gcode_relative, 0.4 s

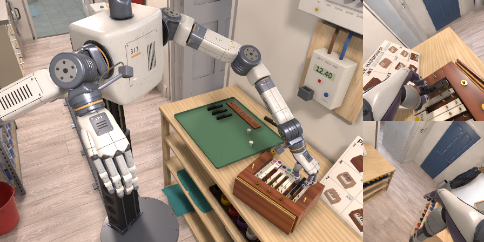R 391 -410 577, 0 0 -100, 94 -34 0, 96, tips 15 -12 123, 21 106 124, 4 106 125, -13 107 122, -28 104 102. L 714 201 145, 2 -4 -100, -98 20 -2, 7, tips 15 -34 124, 24 -56 126, 7 -57 125, -10 -43 56, -22 -42 51. Base. Camera 748 -712 1056, -43 66 -61, 84 55 0

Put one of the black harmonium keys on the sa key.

T2 G91 G1 X0.2 Y0.0 Z-3.5 A0.0 B0.0 C0.0 S0.0
